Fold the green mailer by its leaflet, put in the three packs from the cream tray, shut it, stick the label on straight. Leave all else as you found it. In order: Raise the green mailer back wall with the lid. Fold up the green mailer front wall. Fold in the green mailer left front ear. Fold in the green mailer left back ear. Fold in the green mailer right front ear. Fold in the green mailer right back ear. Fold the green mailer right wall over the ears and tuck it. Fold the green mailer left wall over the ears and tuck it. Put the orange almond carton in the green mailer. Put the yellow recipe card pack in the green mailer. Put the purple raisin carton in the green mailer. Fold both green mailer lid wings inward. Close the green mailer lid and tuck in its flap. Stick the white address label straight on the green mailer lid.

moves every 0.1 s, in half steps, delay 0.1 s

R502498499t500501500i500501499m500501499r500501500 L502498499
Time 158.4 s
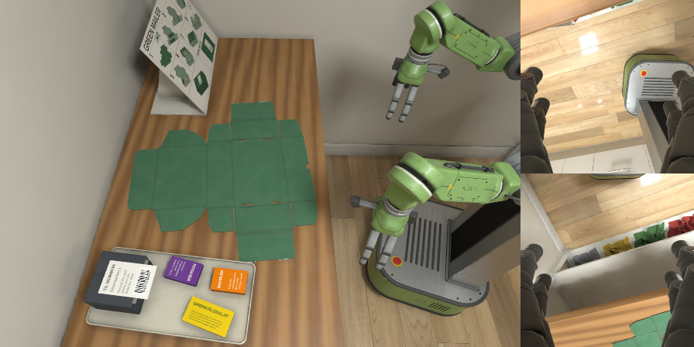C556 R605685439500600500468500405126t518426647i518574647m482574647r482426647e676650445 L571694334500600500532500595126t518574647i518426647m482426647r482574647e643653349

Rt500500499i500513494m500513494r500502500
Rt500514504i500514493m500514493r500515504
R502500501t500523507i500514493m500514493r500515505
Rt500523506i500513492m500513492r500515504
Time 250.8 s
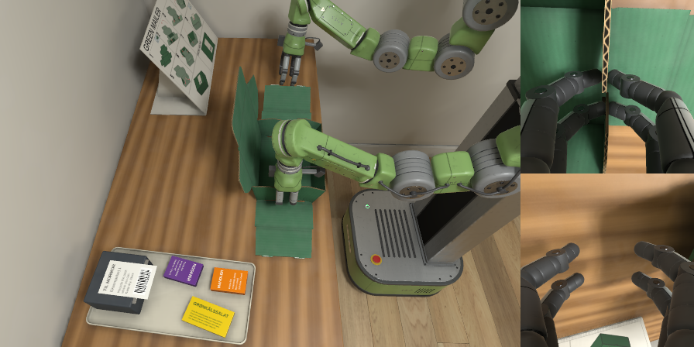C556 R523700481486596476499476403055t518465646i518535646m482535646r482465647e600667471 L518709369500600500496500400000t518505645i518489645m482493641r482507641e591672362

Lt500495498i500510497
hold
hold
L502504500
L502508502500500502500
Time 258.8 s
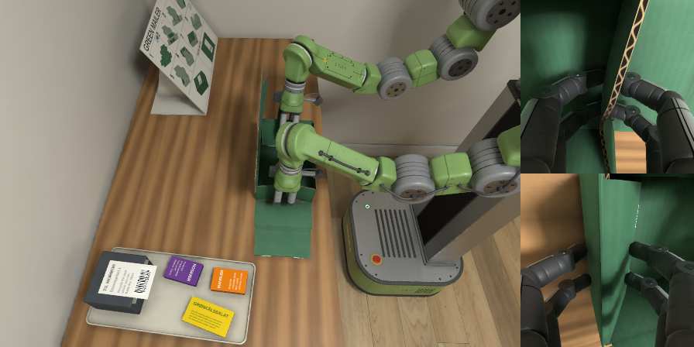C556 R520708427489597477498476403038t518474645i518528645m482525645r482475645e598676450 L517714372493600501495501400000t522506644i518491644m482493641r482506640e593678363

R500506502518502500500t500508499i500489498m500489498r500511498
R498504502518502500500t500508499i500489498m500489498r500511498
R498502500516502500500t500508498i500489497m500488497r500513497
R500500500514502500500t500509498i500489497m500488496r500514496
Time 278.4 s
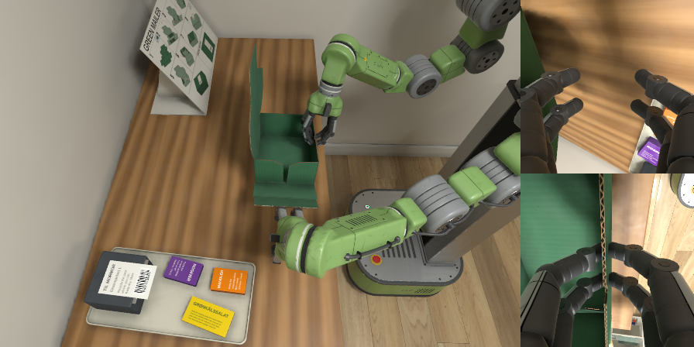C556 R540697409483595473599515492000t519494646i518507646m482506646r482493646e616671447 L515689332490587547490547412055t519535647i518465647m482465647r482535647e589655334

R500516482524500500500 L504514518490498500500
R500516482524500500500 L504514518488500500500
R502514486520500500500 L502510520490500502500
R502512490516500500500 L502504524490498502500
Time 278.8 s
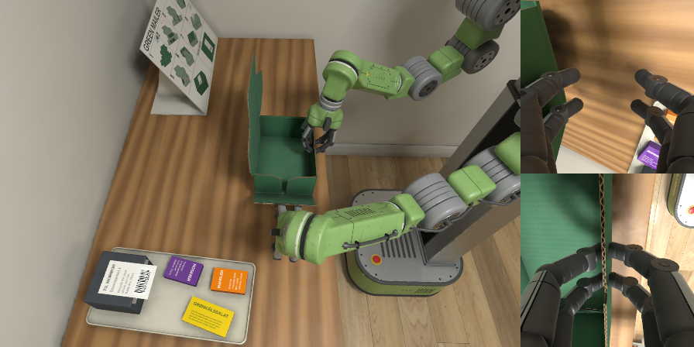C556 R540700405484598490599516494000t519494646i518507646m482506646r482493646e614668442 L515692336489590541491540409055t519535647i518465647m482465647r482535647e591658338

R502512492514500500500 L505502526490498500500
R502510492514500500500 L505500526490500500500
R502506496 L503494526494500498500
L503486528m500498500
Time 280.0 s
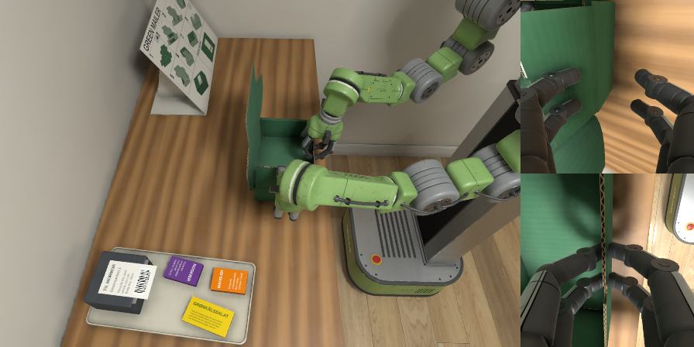C556 R540703403484599500599516496000t519494646i518507646m482506646r482493646e613667439 L516688361492588546492545411054t519535647i518465647m482464646r482535647e591661347

L505530552i500498500
L505536548504500500500i500496500
L505542538
L507546528i500494501
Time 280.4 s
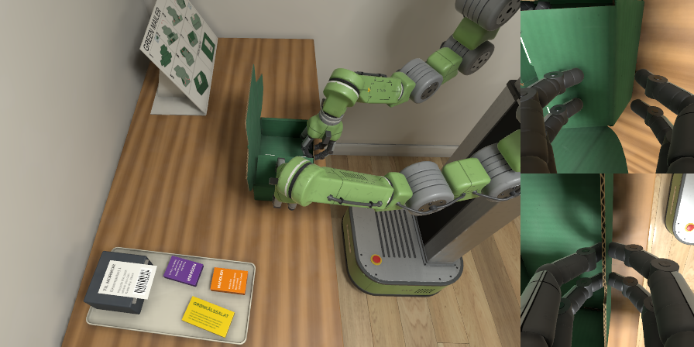C556 R540703404484599501599516496000t519494646i518507646m482506646r482493646e613667439 L517694371493586551491551414052t519535647i518467646m482465647r482535647e593667350

L506544516i500495501
L506536506
L506526500
L504516500498500502500i500501501
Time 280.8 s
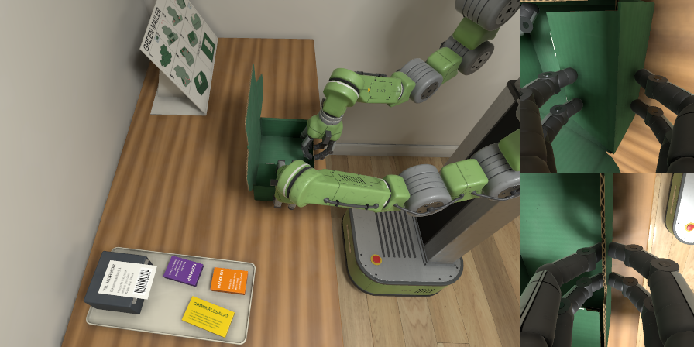C556 R540703404484599501599516496000t519494646i518507646m482506646r482493646e613667439 L517703374493586551491551414058t519535647i518461646m482465647r482535647e595672351

L502508500
Li500503501
hold
Li500504500
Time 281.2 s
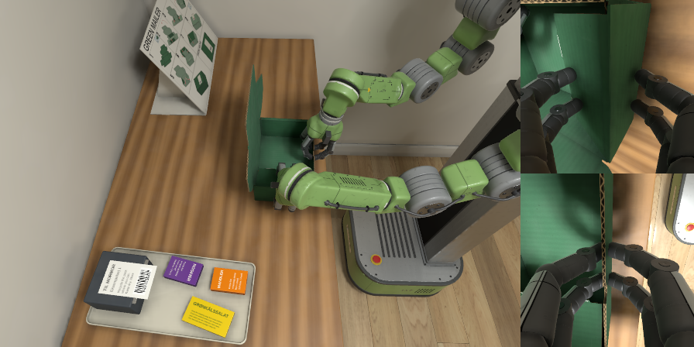C556 R540703404484599501599516496000t519494646i518507646m482506646r482493646e613667439 L518704374493586551491550414058t519535647i518461647m482465647r482535647e596672351

L502502500498500500500t500497500i500501500r500497500
L502506500492498500500t500491500i500500499r500491500
L502510500486498500500t500487500r500488500
L500512500482498500500t500490500r500488500
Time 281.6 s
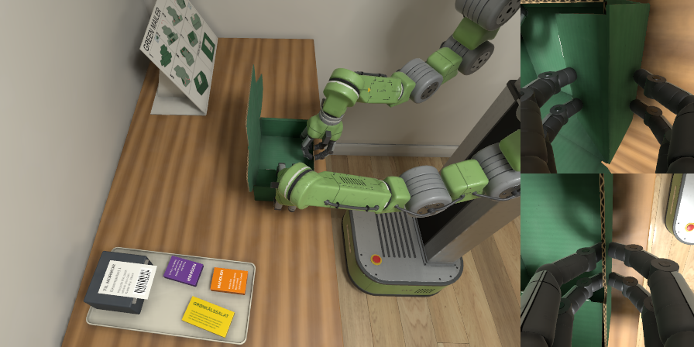C556 R540703404484599501599516496000t519494646i518507646m482506646r482493646e613667439 L518705373493587548492548412054t519531647i518461647m482464647r482531647e596672352

L500512502478498500500t500498499i500502500m500502500r500498499
L502512504474498501500t500495498i500512499m500512498r500494498
L502510504472498501500
L502508500474496501500t500494499i500511499m500512499r500494499
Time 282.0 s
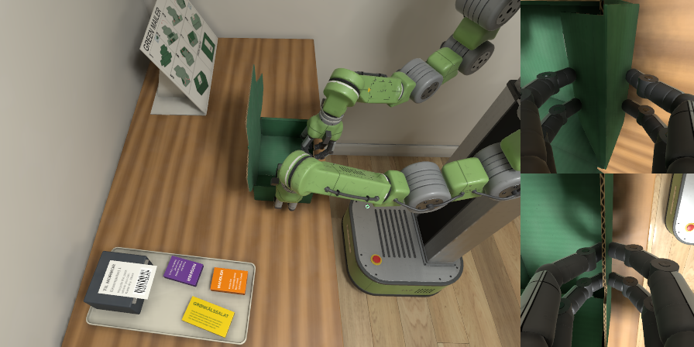C556 R540703404484599501599516496000t519494646i518507646m482506646r482493646e613667439 L517708373492594534493533406044t519525646i518465646m482468646r482524646e596672356

L502506498480498500500t500495499i500506499r500495499
L502504498482498502500t500493498i500507499m500509499r500491498
L500502498482498502500t500492498i500507499m500509498r500490498
L500502500482498500500t500492499i500508499m500511498r500490498
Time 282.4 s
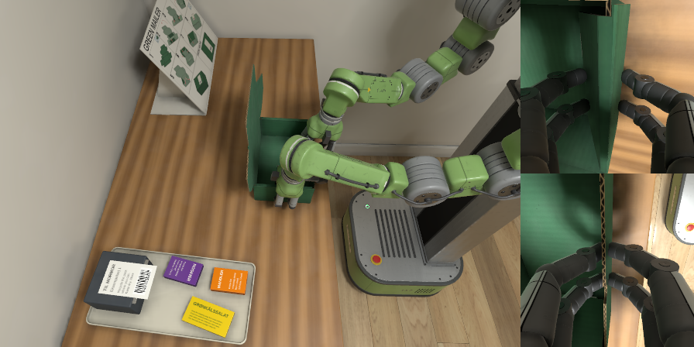C556 R540703404484599501599516496000t519494646i518507646m482506646r482493646e613667439 L517709372490598519494519402030t519519645i518473645m482475645r482518645e597671359

L502502500484498500500t500492498i500508498m500511497r500490497
L502500500486498500500t500492498i500509498m500512497r500489497
L502500498486498500500t500491497i500509498m500513497r500488496
L502502498484498500500t500490497i500510498m500514496r500487495
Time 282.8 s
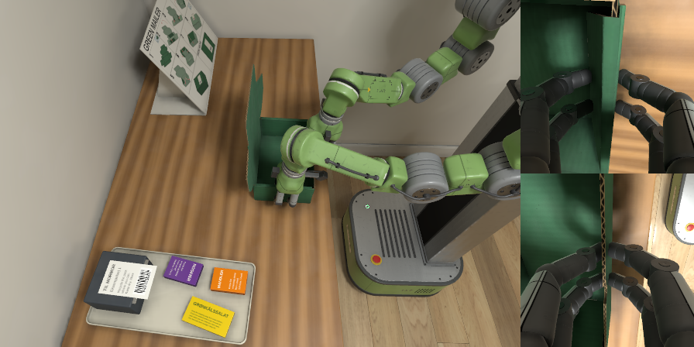C556 R540703404484599501599516496000t519494646i518507646m482506646r482493646e613667439 L517709371490599508495508400022t519515645i518478644m482479645r482514645e597671361

L502504496484498500500t500490496i500511497m500516495r500486494
L500504496486498500500t500489496i500513497m500517495r500485494
L500504494486498500500t500489495i500514496m500518494r500484493
Ri500469480m500469480r500532478 Lt500488494i500515495m500519494r500482492
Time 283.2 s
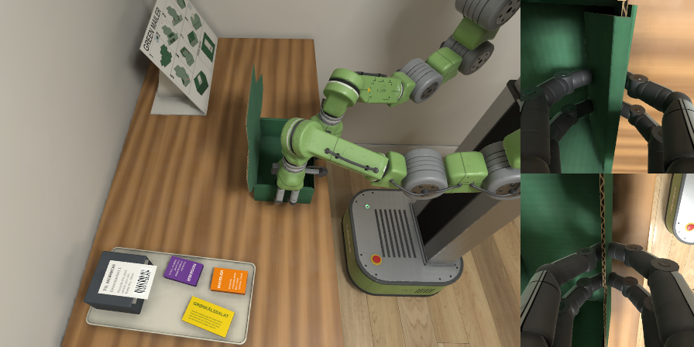C556 R540703403484599500599516496000t518494646i518507646m482506646r482493646e613667439 L517709371489599499496499400021t519515646i518478644m482479644r482514645e597670363

L500506494494498500500t500487494i500515495m500519494r500481491
Lt500486493i500516495m500520493r500480490
Lt500485493i500517495m500521493r500479490
Li500518494m500523492r500478489
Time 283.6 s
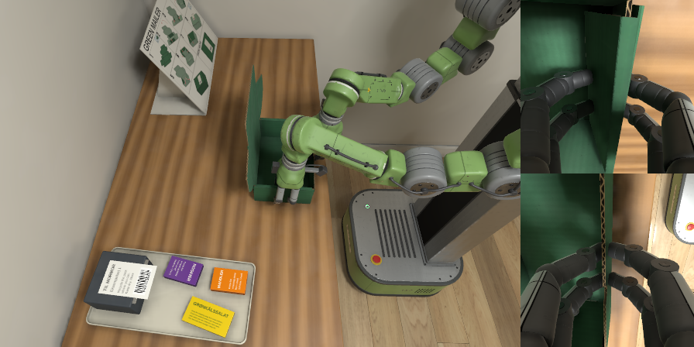C556 R540703403484599500599516496000t518494646i518507646m482506646r482493646e613667439 L517709371489599497496496400019t519514645i518479644m482480644r482513645e597670363

Lt500484492i500519494m500524492r500477488
L502504496t499483492i500521493m500525491r500476487
Lt499482491i500522492m500526490r500475486
Lt500481491i500523492m500527490r500473486
Lt500480490i500524491m500528489r500472485
hold
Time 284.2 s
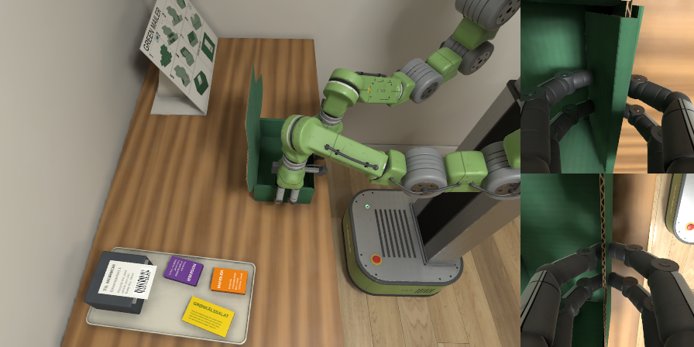C556 R540703403484599500599516496000t518494646i518507646m482506646r482493646e613667439 L517709371489599497496496400018t519514645i518480644m482480644r482513645e597670363

hold
hold
Lr500472484
Lt500482490i500518493m500523490
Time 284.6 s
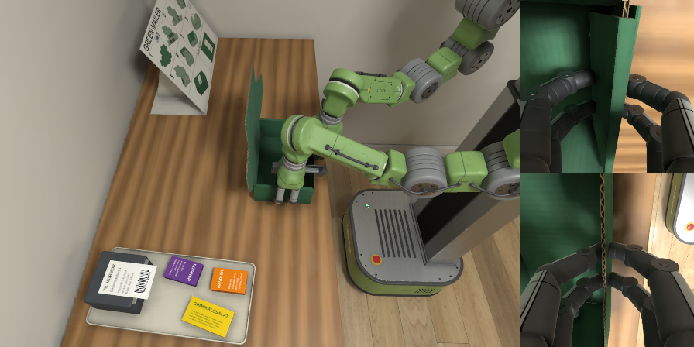C556 R540703403484599500599516496000t519494646i518507646m482506646r482493646e613667439 L517709370489599496496496400009t519511644i518486642m482486642r482510644e597670363

Li500512495m500518492r500478486
L502500502
hold
hold
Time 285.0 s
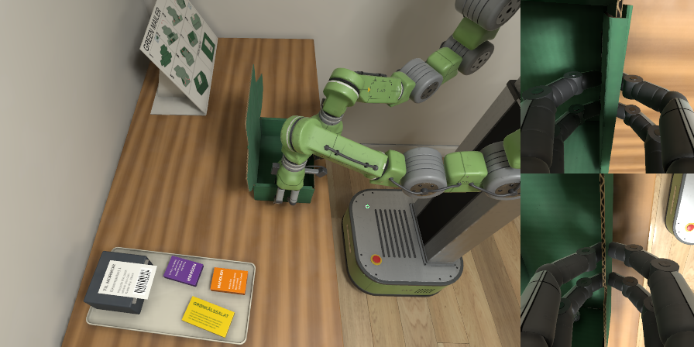C556 R540703404484599501599516496000t519494646i518507646m482506646r482493646e613667439 L517710370489599495496495400004t519508643i518489641m482488642r482507643e597670363

Rt500519489i500474485m500474485r500527483 Lt500488494i500510497m500515494r500482490
Rt500507496i500489495m500489495r500511495 Lt500496498i500504499m500506498r500493497
Rt500499500i500500501m500501500r500499500 Lt500501500i500499500m500500501r500501500
Rt500499500i500501500 Lt500501500m500499500r500501500
Rt500499500i500501500m500502500r500499500 Lt500501500i500498500m500498500r500501500
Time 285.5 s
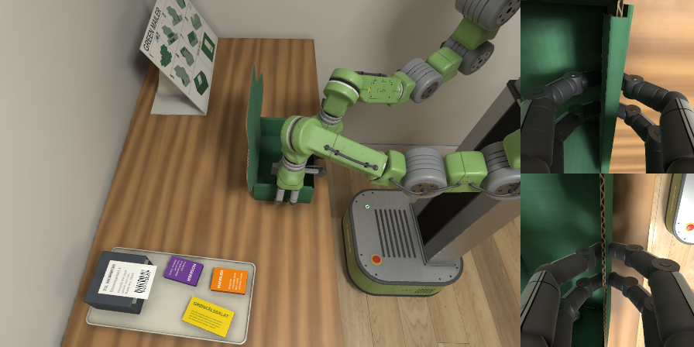C556 R540703404484599500599516496000t519492646i518508647m482508647r482491646e613667439 L517710370489599496497495400007t519510644i518488642m482487642r482509644e597670363

Rt500498499i500502499m500502499r500499499 Lt500501500i500498500m500498500r500501500
Rt500495499i500504499m500505499r500496499 Lt500506500i500494501m500494501r500506500
Rt500489500i500511500m500511500r500488500 Lt500517502i500485503m500484503r500518502
Rr500490501 Lt500517502i500485503m500484503
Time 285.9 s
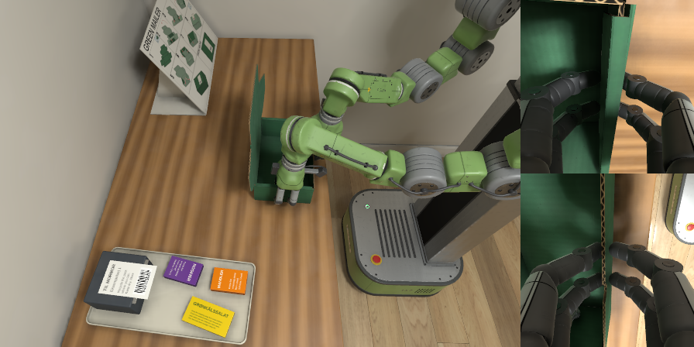C556 R540703403484599500599516496007t519489646i518511646m482511646r482489646e613667439 L517710370489599496497495400015t519515644i518484642m482483643r482513644e597670363

Ri500507501r500493501 Li500489503m500489503r500513502
Lt500504501m500497501r500506501
Lt500501501m500500501r500503501
Lt500501501
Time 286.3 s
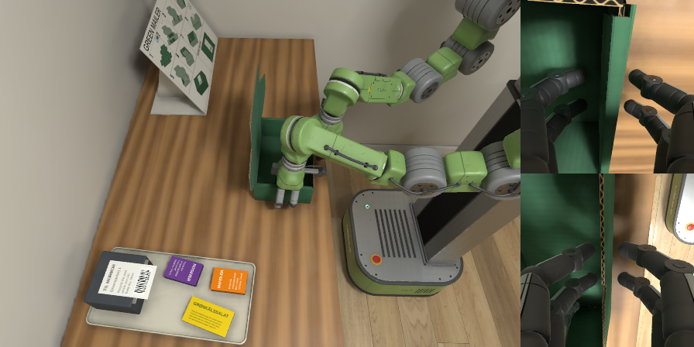C556 R540703404484599500599516496023t519480646i518520647m482520646r482480647e613667439 L517710370489599495497495400043t519530647i518470646m482470646r482529646e597670363

hold
Lr500501500
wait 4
R502494500 L500494500502502498500
R504486500500500502500 L498486502504502498500
R504470502500502506500 L496472502506504496500
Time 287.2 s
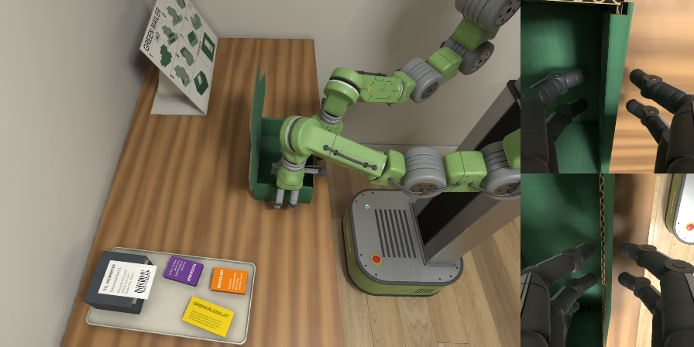C556 R540702403483599500599517496023t519480646i518520647m482520646r482480647e613667439 L517709370490599497496497400044t519530647i518470646m482470647r482530646e596669363

R506458502500502510500 L496460502506504494500
R502454500500502512500 L498444500506502496500
R494458496498502510500 L500436498
R466474491490500502500 L502442486
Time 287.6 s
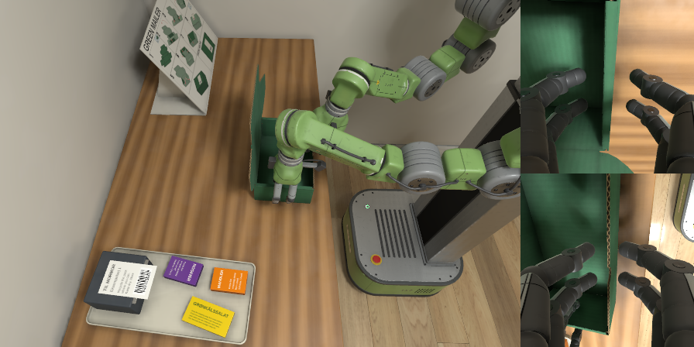C556 R539693403476597500597524494023t519480646i518520647m482520646r482480647e614665439 L516698370493600501494500400044t519530647i518470646m482470647r482530646e593662362

R436490487484498494500 L499456472504500498500
R428500487482496490500 L497482466e492476482
R440504487484496492500 L497506468504500496500e496488484
R460516485482498494500e472498497 L502516480e500500490
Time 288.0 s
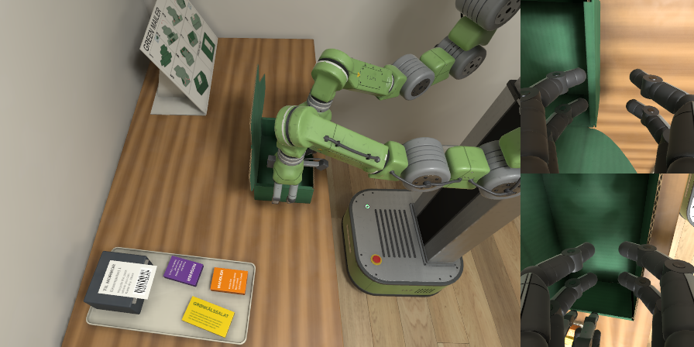C556 R526692400482598489598518494023t519480646i518520647m482520646r482480647e602662437 L515694364495600503494503400044t519530647i518470646m482470647r482530646e592657359

R474528479478498496500e476514506 L504512492e498500496
R473546469470496495500e488514504 Li500500501e500508500
R467560459464494495500 L504510500i500501501
R471556457468496495500 Lm500499500
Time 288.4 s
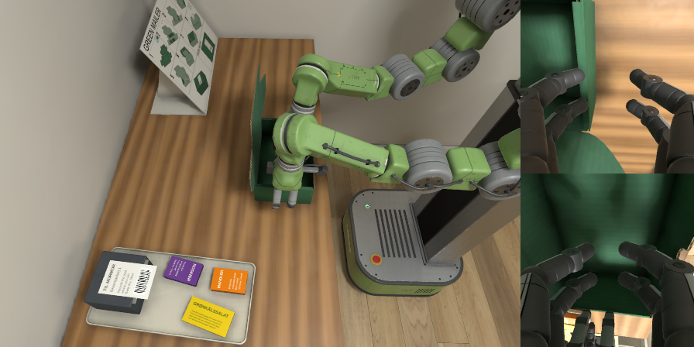C556 R520701393487594470599512494023t519480646i518520647m482520646r482480647e597664439 L516695363495600504494504400045t519530647i518469646m482471646r482530646e592658358

R483544458476498498500
R493532462482498500500 Li500501502
R497528466484498502500
R497522472488500502500
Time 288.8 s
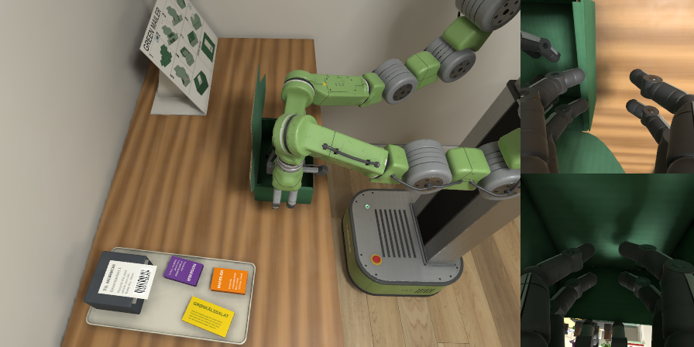C556 R517709384488589457599510494023t519480646i518520647m482520646r482480647e595669438 L516695363495600505494504400045t519530647i518470646m482470646r482530646e592657358

R500518480492500502500
R500508486 L502512500
R502502490 L502514500
R502500490 L502518500
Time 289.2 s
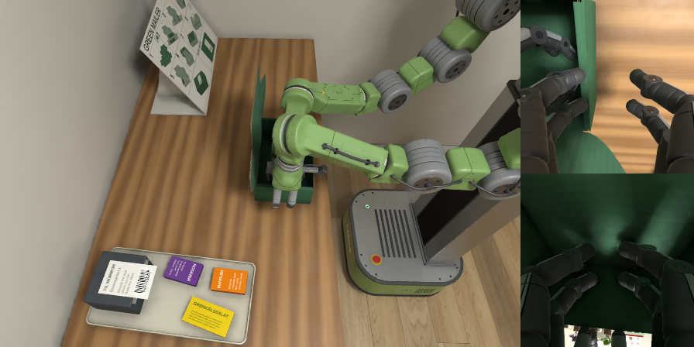C556 R517711381488588454599511494023t519480646i518519647m482520646r482480647e594676437 L516695363495600505494505400044t519530647i518470646m482470646r482530646e591657358

R500500486 L502522498
R498500484 L502526498
R500500486 L502528498
R500500492 L502528498
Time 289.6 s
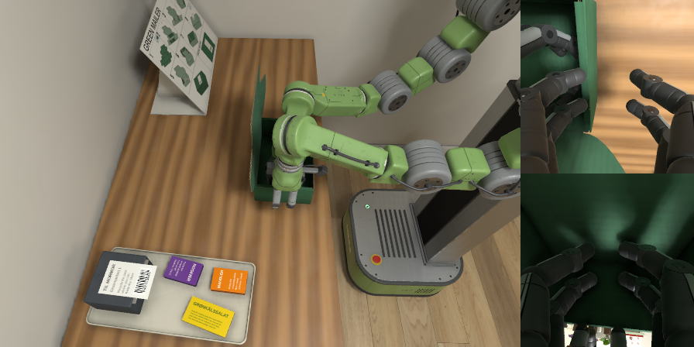C556 R517711378488588454599511494023t519480646i518520647m482520646r482480647e593676436 L516695364495600506494505400043t519530647i518471645m482470646r482530646e591658358

L502530496i500499503
hold
Li500498504
Li500497505
Ri500501500e492518496
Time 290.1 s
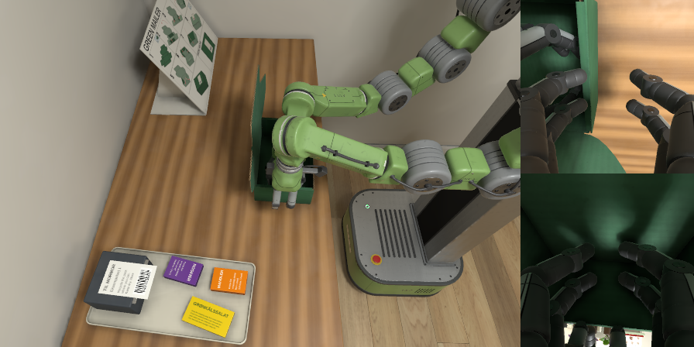C556 R517711378487588454599511494023t519480646i518520647m482520646r482480647e593676436 L515696364495600506494506400043t519530647i518471645m482470646r482530646e591658358

Li500497505
Li500497505
Rt500497500i500503500m500503500r500497500 L502530498494500502500i500496505
R500498504t500492500i500508500m500508500r500490500 L504526498
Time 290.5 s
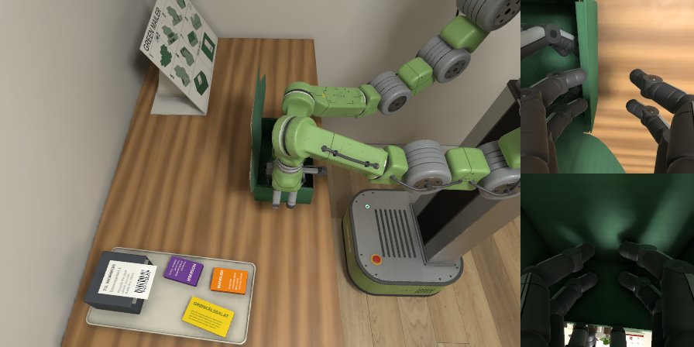C556 R517711378487588454599511494025t519480646i518520647m482520646r482480646e593676436 L515695364495600507494506400043t519530647i518471646m482470646r482530646e591658358

R502496510t500487500i500513500m500513500r500483500 L504520496i500495505
R504494518500498500500r500486500 L506512498
R508488524502498500500r500494500 L508500500
R509472536508500500500 L510490504i500497502
